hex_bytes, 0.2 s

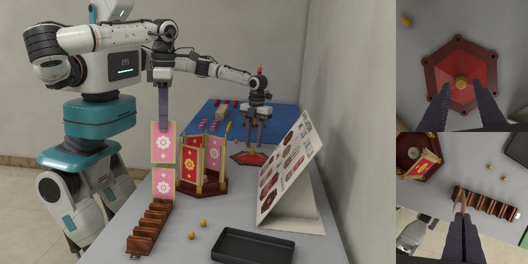R -90 284 1032, 0 100 0, 3 0 -100, 2. L 251 486 1509, 0 100 0, 80 0 -60, 40. Base. Camera 559, 1 28 96, 100 -3 0

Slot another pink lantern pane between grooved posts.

87767A6DB7FA8034BFFFF800800800800800800AF6800800800
